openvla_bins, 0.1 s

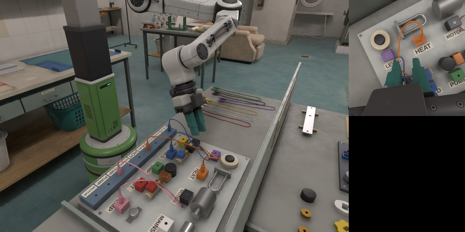R 76 44 697, 30 94 16, -74 34 -58, 22. Base. Camera 535, -1 -86 -50

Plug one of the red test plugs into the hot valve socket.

131 118 143 138 120 134 58 128 128 128
